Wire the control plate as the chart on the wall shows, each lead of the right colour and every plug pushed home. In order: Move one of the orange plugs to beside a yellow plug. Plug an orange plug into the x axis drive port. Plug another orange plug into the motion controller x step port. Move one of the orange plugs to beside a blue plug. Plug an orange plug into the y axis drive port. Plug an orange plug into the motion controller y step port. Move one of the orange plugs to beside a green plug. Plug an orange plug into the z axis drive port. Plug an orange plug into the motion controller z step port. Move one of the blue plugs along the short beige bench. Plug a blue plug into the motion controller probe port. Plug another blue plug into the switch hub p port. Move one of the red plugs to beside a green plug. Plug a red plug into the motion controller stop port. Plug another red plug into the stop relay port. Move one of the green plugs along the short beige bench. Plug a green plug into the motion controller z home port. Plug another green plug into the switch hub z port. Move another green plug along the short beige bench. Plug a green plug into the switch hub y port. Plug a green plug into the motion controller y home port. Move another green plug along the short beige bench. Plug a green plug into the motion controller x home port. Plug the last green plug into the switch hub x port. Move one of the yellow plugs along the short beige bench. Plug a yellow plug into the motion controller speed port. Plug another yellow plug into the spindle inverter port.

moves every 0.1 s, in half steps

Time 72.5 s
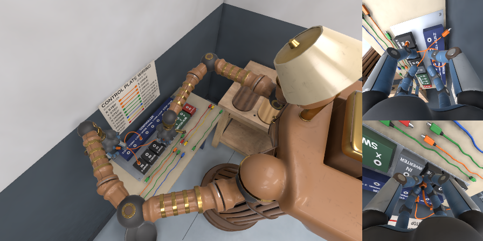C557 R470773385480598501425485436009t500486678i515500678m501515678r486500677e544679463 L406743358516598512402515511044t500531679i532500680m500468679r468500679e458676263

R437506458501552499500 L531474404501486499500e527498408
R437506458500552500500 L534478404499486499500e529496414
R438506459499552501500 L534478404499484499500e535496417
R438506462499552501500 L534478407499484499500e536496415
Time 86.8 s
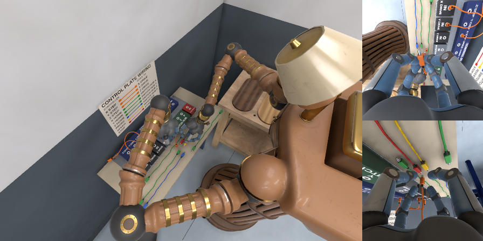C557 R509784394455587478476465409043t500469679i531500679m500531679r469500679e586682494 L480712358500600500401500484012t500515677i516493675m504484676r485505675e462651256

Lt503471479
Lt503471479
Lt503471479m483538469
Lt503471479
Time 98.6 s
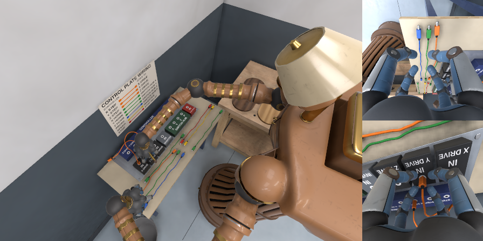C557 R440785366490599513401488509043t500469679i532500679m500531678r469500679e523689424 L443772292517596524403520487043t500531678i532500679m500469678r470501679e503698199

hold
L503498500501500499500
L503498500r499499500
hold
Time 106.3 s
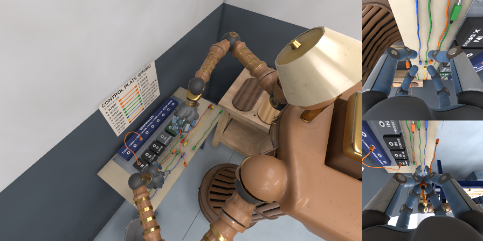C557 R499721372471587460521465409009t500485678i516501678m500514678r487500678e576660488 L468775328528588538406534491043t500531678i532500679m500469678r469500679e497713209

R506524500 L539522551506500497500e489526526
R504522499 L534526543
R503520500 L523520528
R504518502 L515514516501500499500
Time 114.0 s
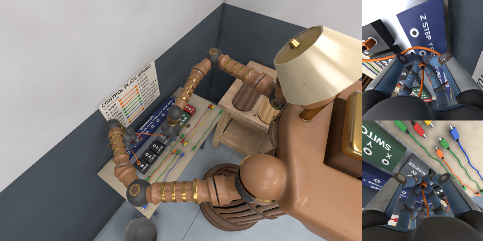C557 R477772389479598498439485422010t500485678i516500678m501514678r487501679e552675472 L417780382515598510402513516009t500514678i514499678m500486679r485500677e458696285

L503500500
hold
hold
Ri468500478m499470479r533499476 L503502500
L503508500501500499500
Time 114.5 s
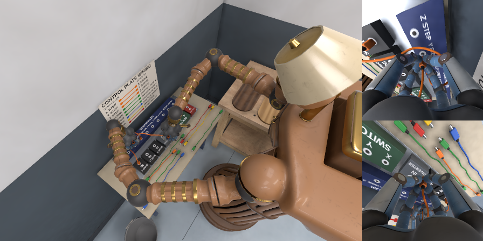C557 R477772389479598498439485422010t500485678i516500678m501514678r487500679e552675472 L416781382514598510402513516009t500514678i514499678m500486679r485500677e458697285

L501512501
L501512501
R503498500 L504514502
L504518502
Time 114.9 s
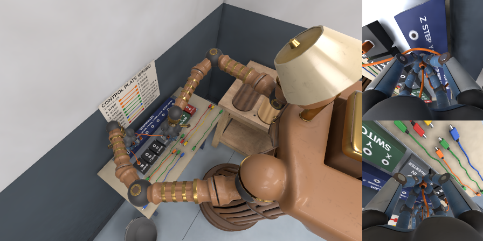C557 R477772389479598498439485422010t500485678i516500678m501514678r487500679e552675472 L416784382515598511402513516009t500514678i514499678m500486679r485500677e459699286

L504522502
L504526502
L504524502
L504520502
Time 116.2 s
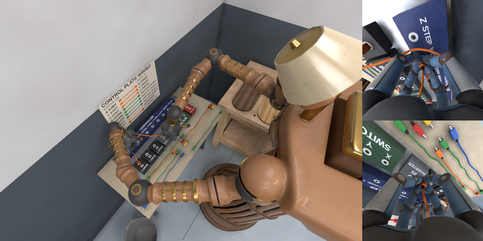C557 R477772389480598498439485422010t500485678i516500678m501514678r487500679e552675472 L416786382515598511402513516009t500514678i514499678m500486678r485500677e459699286

Lt500515501i515501501m500486500r486500501
Lt500517502i518501502m500482502r483500503
Lt500518503i520500503m500481503r481500504
L503496500t500514502i516500502m500491501r485500503
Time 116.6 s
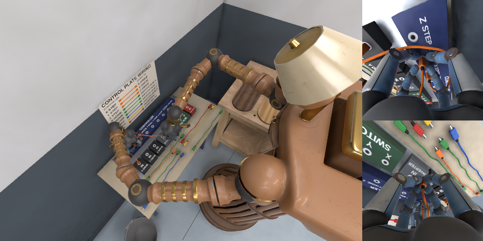C557 R477772389480598498439485422010t500485678i516500678m501514678r487500679e552675472 L416786383515598511402513516038t500527677i528501678m500470679r472500678e459700286

Lt500511502i511499502m500498500r489499502
L501498501t500505502i504499501m500502500r497499501
L501490501t500492497i487499495m500514494r514499494
L501476499t500479491i470500485m500528485r531499484
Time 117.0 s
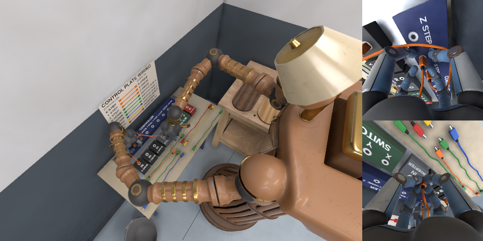C557 R477772389480598498439485422010t500485678i516500678m501514678r487500679e552675472 L416785383515598511402513516042t500531678i533500678m500471678r470500678e459699286

L500456497t500470483i458500474m500539474r541500473
L499442496499500499500t500481489i473501483m500525483r526500483
L499438496t500495499i488500495m500509496r512499494
L499432496t500501502i498499501m500501501r505499499e494464503
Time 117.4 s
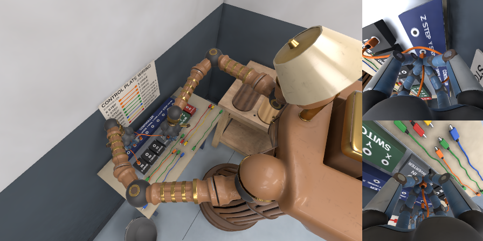C557 R477772389480598497439485422010t500485678i516500678m501514678r487500679e552675472 L416775382515598510402513516002t500512669i510500667m501491667r489501669e458695284

L503452497t500506505i505500505m499494505r497499503
L501472499t500510507i512500508m499488508r491499506
L503488500t500512507i516500508m499484509r486499507
Lt500512505i515500507m500485507r484500507
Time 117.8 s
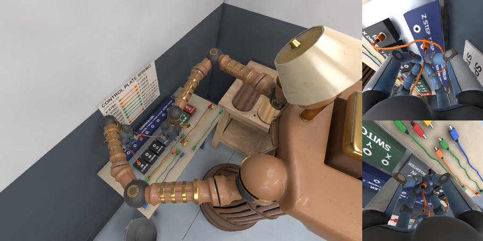C557 R477772389480598498439485422010t500485678i516500678m501514678r487500679e552675472 L416768381515598510402514516022t500522677i520500676m500480675r482500675e457690283

Lt500509503i511500504m500488504r487500504
Lt500506501i506500501m500493501
hold
hold
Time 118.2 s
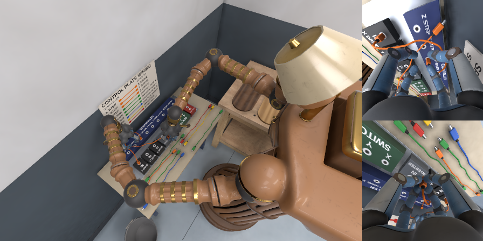C557 R477772389480598498439485422010t500485678i516500678m501514678r487500679e552675472 L416768381515598510402514516043t500531679i530500679m500469679r469500679e457690283

Li501500500
hold
R503498500
R504488499500500503500 L503488500
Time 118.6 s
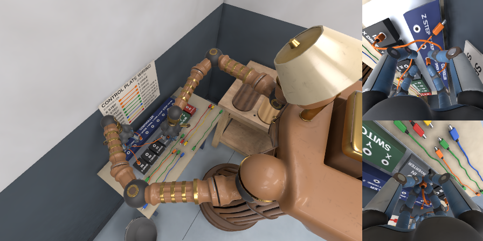C557 R477772389479598498439485422010t500485678i516500678m501514678r487500679e552675472 L415768381516598510402514516043t500531679i531500679m500469679r469500679e457690283

R509476498498500504500e505486506 L500474497
R512460495498498507500e508476509 L499454493e498494507
R513444493500498508500e512472510 L499438487500498500500e496470498
R514436492500500508500e515470513 L501434477501498499500
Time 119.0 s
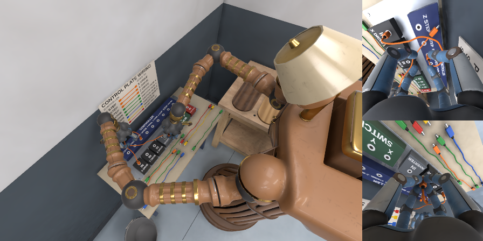C557 R479764388475597497440482422010t500485678i516500678m501514678r487500679e554670474 L415759380515598510402514515043t500531679i531500679m500469679r469500679e457686281

R513432493498498510500t500524484i467500476m499469477r535499473e516470512 L501434466501496499500
R509432492498498510500e515470511 L505446452503494497500
R505432490498498510500i467500477r535499474e514470509 L511460438503492494500
R496430490498498510500t500522486i469500479m499471480r533499476e511470506 L515476427505490493500
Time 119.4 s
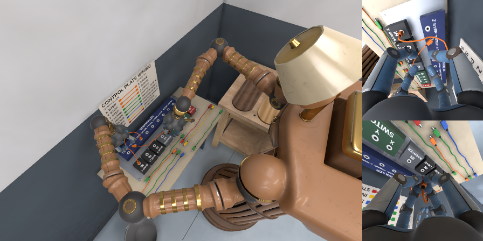C557 R480747386466594495443476421009t500485678i516501678m501514678r487500678e558662476 L416747367517598514402515510043t500531679i531500679m500469679r469500679e457681270

R489428491498496510500t500523484i467500476m499469477r535499473e507468499 L519490423506490492500
R482428489498496510500t500522485i469500478m499471479r533499475e504472499 L522498423506488492500
R476426489498496510500e500472494 L527502426506488492500
R473426492497496508500t500522486r533499476e500474494 L534506431506490492500
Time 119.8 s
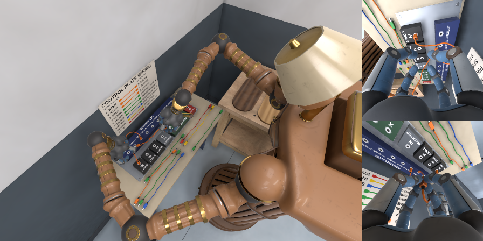C557 R474730383460591493448471420009t500485678i516501678m501514678r487500678e559654476 L421747350520596521402520502043t500531679i531500679m500469679r469500679e462684250

R473428492497496508500e499478493 L541510435506490492500
R475428490498494510500e499478493 L545514440507490493500
R479428489498490510500e502480496 L551518446507490493500
R492432486498482510500e510486505 L556522454506492492500
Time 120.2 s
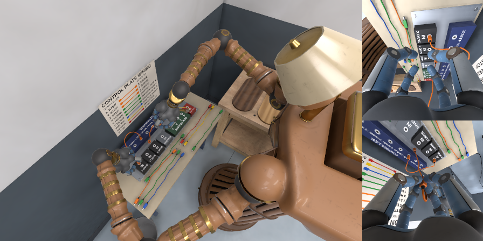C557 R468714381455588489455466417010t500485678i516501678m501514678r487500678e560648475 L431751338523593528403525496043t500531679i531500679m500469679r469500679e471690233

R509440486498476510500e518490511 L560524462506494492500
R529462487498470507500 L561526469507494493500
R544482489497466503500t500525483i465500474m499467475r537499471 L562528476507494493500
R553496490499464501500t500527481i461499470m499462470r540500468 L562530481506496495500
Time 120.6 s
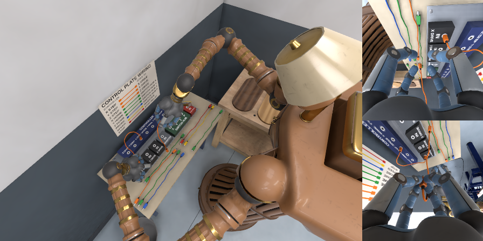C557 R475707377455586477477464409009t500485678i516501678m501514678r487500678e565648479 L444757331526591534405530493043t500531679i531500679m500469679r469500679e481699221

R557504491500464500500t500530478i457499465m499459465r543500463 L563532486506498495500e537534469
R558506490500464500500 L561532490506498495500
R558508490500464500500m499459466e523530522 L558532495504496496500
R556514490499466499500e522532521 L554532502504498496500
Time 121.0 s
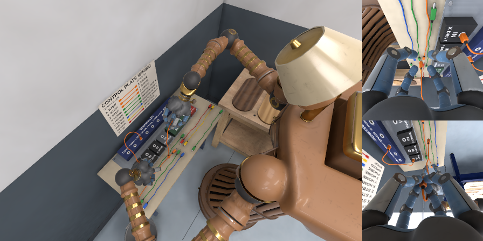C557 R488709374463586466503465407009t500486678i516500678m501514678r487501678e571654484 L457765329527588538406533492043t500531679i531500679m500469679r469500679e490707213

R553520492499468499500e519534518 L549532506503498497500
R543528496499474499500e514540515 L545530510503498497500
R531534499499482499500 L540530515
R520536501500488500500 L536528519501500499500
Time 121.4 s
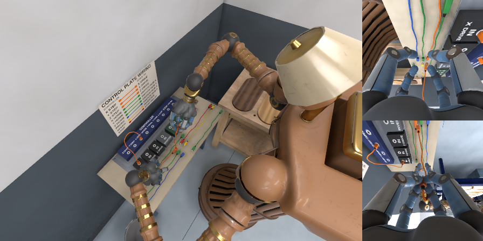C557 R495715373469586460518464409009t500486678i516500678m501514678r487501678e575661488 L465771332528587540406534492043t500531679i531500679m500469679r469500679e495714212

R514534501500494500500t500526482i463500472m499464472r538499470 L530528518
R511530500500496500500t500521486i469500478m499470478r532499476 L528526518
R507526502500498500500 L526524522501500499500
R504524502e499512501 L520520522e494512514
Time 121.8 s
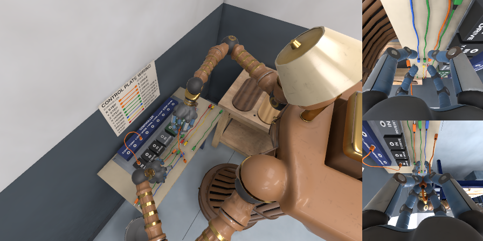C557 R497722373471586459522464409009t500485678i516500678m501514678r487500678e576667489 L471777336529586541407535492043t500531679i531500679m500469679r469500679e496719213

R503522500 L518520519
R503520500 L514514515
R504518502 L509506510
R504514502 L507502505
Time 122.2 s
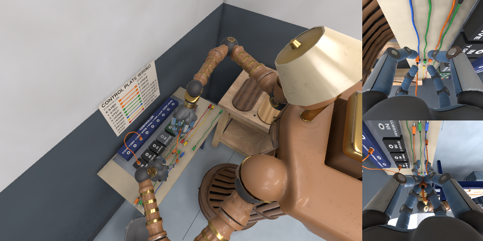C557 R497727373471586459522464409009t500485678i516500678m501514678r487500678e575669489 L473781339529586541407536492043t500531679i531500679m500469679r469500679e495720215

R503512500
R503510500
hold
R504500502
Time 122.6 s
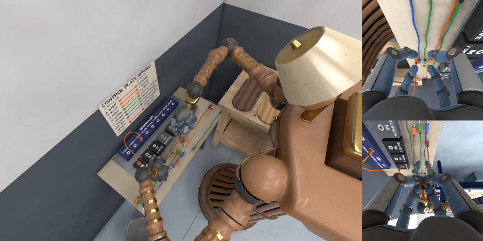C557 R497729373471586459522464409009t500485678i516500678m501514678r487500678e575671489 L473781339529586541407535492043t500531679i531500679m500469679r469500679e495721215

hold
hold
hold
L514508512499512501500
L524516524497524503500
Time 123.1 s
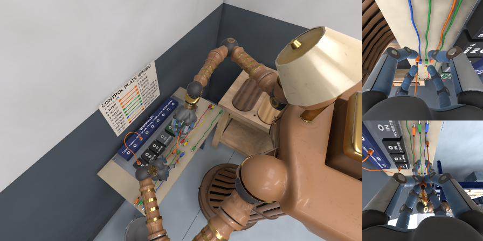C557 R497729373471586459522464409009t500485678i516500678m501514678r487500678e575671489 L475783341531587539406535497043t500531679i531500679m500469679r469500679e494721216

L534524534496534501500
L541528539496540501500
L544530539497538503500
L544530536497532503500
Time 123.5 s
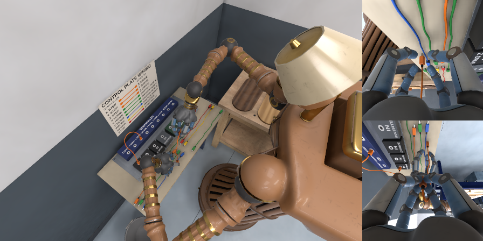C557 R497729373471586459522464409009t500485678i516500678m501514678r487500678e575671489 L484789349540588526409534523043t500531679i531500679m500469679r469500679e485722228

R504498499 L541526530499520501500e475508544
L536522524501510501500e487510528
L529516517
L519510509
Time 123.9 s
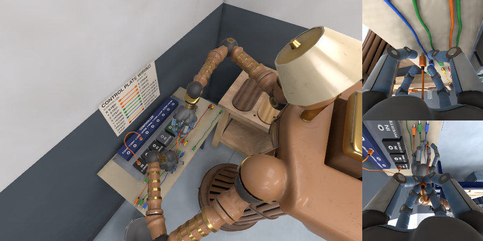C557 R497729373471586459522464409009t500485678i516500678m501514678r487500678e575671489 L491794353541588523411534530043t500531679i531500679m500469679r469500679e482724235

L510502505
hold
hold
Lt500497500i498500500m500502500r503500500
Lt500495500i496500500m500504500r505500500
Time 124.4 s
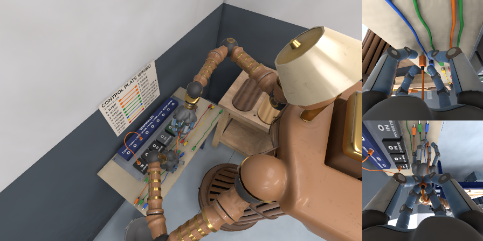C557 R497729373471586459522464409009t500485678i516500678m501514678r487500678e575671489 L491794353541588523411534529041t500530679i530500679m500469679r470500679e482724235

Lt500495500i496500500m500504500r505500500
Lt500495500i495500500m500505500r506500500
Lt500495500i495500500m500505500r506500500
Lt500495500i495500500m500505500r506500500
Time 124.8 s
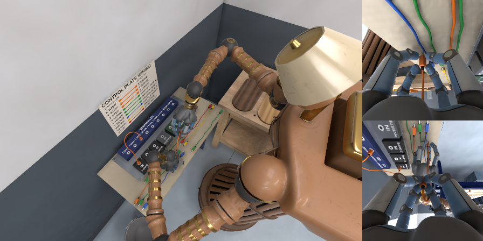C557 R497729373471586459522464409009t500485678i516500678m501514678r487500678e575671489 L491794353541588523411534529029t500523679i525500679m500475679r476500679e482724235

Lt500495500i495500500m500505500r506500500
Lt500495500i495500500m500505500r506500500
Lt500495500i495500500m500505500r506500499
Lt500495500i495500500m500505500r507500499
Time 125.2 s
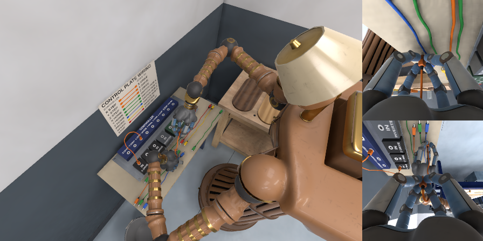C557 R497729373471586459522464409009t500485678i516500678m501514678r487500678e575671489 L491794353541588523411534529018t500517679i520500679m500480679r483500679e482724235

Lt500495500i495500500m500505500r506500500
Lt500499499i498500499m500502499r502500499
L504500502t500488492i482500489m500518489r518500488
Lt500477483i466500475m500534475r534500473
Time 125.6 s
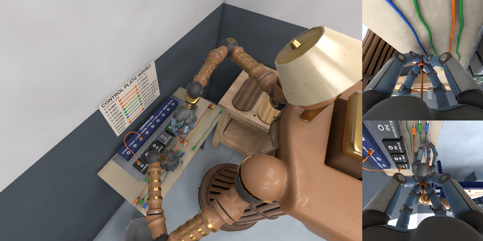C557 R497729373471586459522464409009t500485678i516500678m501514678r487500678e575671489 L491795354541588523411534529011t500514678i516500678m500484678r487501678e482725235

Lt500470478i457500465m500542466r542499464
Lm501539468r539499467
Li459502467
hold
hold
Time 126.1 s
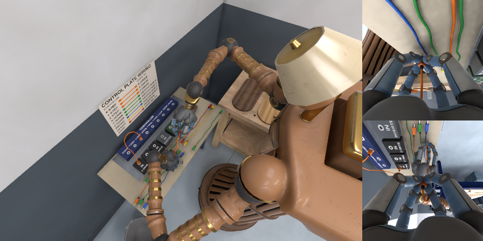C557 R497729373471586459522464409009t500485678i516500678m501514678r487500678e575671489 L491795354541588523411534529009t500513677i516499678m499485677r487501677e482725235

R501502504501502499500 L500482497
R498504513501506499500 L497462494
R493506520504510499500 L495436488
R492510527506512497500e501488501 L493414487
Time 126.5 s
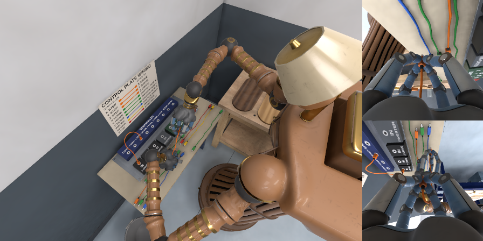C557 R496731376470588462516466407009t500485678i516500678m501514678r487500678e576670489 L490784352540588524410533529009t500513677i516499678m499485677r487501677e481721233

R490512528506514495500e499486499 L492404486
R489514529506516495500t500523485i466500476m499468477r534500475e497490497 L492404486e479452492
R487514528506516495500t500522486i468500478m499470478r533500476e496496498 L491402487499500499500
R486510529507514496500t500523485i466500476m499468476r534500474e493488495 L485398489t500472480i459503466m501539469r539498468
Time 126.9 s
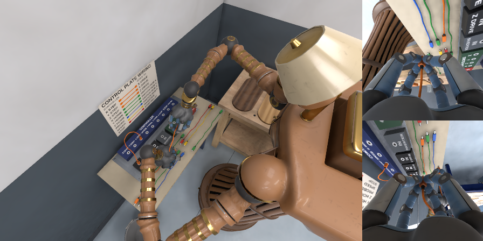C557 R493734382470590469505469405009t500485678i516501678m501514678r487500678e575667489 L488765349540589523410533529009t500513677i516499678m499485677r487501677e478709230

R487514528507514496500t500522486i468499478m499470478r533499476e493490495 L476406495
R487512528506516495500 L463412501499500501500
R486512526506516495500 L444430516496500504500
R483512526506516495500 L426452532494500508500e459450553
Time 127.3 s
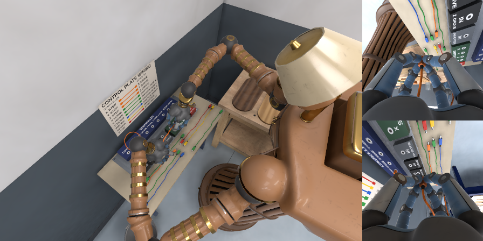C557 R489738389471593477491474404009t500485678i516500678m501514678r487500678e574665488 L476745350537590521409531528009t500513677i516499678m500485677r487501677e473698233

R482514525506514495500 L416474544494500508500e458452563
R483514523506514495500 L412488549495500510500e462466568
R485514522503516494500 L412492549495500513500e466474569
R484512521503516494500 L413490547495498513500e469472572
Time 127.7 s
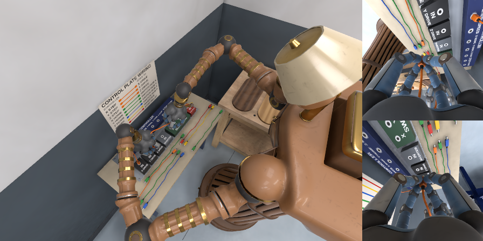C557 R484741394473595483479477405009t500485678i516500678m501514678r487500678e571664486 L456743361531594517407526527009t500513677i516499678m500485677r487500677e464689247

R482512519505514493500t500523484i466500476m500468476r535500474 L414492549495498513500i459504466m502539469e471474575
R479512516506514495500t500522486i468500478m499470479r533500477 L413494550495500513500e474474578
R478516515504516496500 L411494551495498513500e477474581
R478520515503516494500 L411494551494498514500e479472587
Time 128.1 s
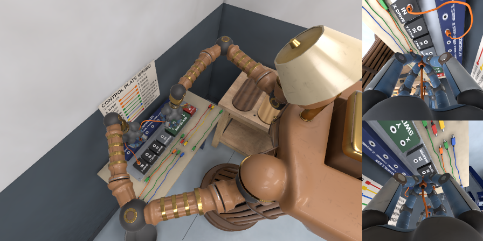C557 R479745398476597489467482407010t500485678i516500678m500514678r487500679e566664483 L436741371524596513405520525009t500513677i516499678m500485677r487500677e459683263

R481526515503514494500 L416500550494498514500e484476586
R484532512503512494500 L420508549495498513500e489488583
R488534508502508496500 L436532540497500511500e492502575
R491534505501506499500t500523484i466500476m500468476r535499474 L455554528498500510500i458505465r539498468
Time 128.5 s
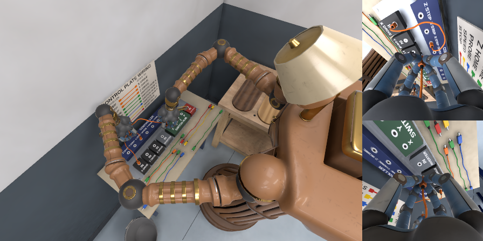C557 R475751401480598492460484410010t500485678i516500678m500514678r487500679e562666480 L421744380518598509404516525009t500513677i516499678m500485677r487500677e456679280

R496536504t500523485i467500477m500469477r534499475 L475568514498498507500
R497532503500502500500t500522486i468500478m499470479r533500476 L490570507
R500532500500502500500 L499568501
R500532500e492518494 L501566499e504532510
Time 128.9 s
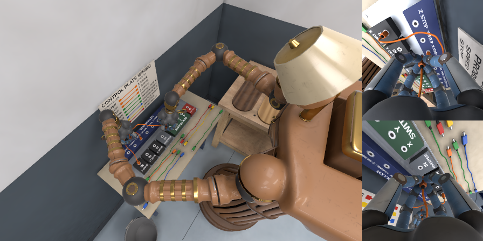C557 R474760401480598493457485411010t500485678i516500678m500514678r487500679e560672479 L417761383516598509404514524009t500513677i516500678m500485677r487500677e457687285

R501532501500502500500 L501564499500500503500
R501530501 L503562500
R503530500 L503560500
R503526500501500501500 L504556499
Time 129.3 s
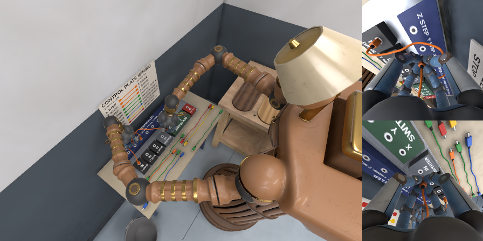C557 R473767401480598493457485411010t500485678i516500678m500514678r487500679e560676478 L416774383516598508404513524009t500513677i516500678m500485677r487500677e458694286

R503516500 L504538499e504520513
R503510500 L503522500e504510510
L503508500i459500467m500540468r540500467e501504513
hold
